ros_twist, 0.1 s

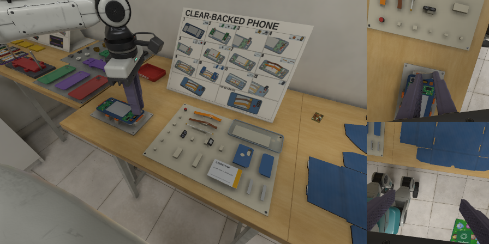R 279 -304 1199, 0 0 -100, 0 -100 0, 128. L 433 347 935, 0 -1 -100, -93 -36 0, 21. Base. Head 28 46. Camera 141 38 1287, 61 33 -72, 47 -88 0

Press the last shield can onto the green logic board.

right_twist: {linear: {x: 0.000, y: 0.000, z: 0.000}, angular: {x: 0.00, y: 0.00, z: 0.00}}
right_gripper: {position: 0.128}
left_twist: {linear: {x: -0.031, y: 0.121, z: -0.052}, angular: {x: -0.01, y: 0.01, z: -0.60}}
left_gripper: {position: 0.000}
cmd_vel: {linear: {x: 0.000, y: 0.000}, angular: {z: 0.00}}
head: {pan: 0.00, tilt: 0.00}
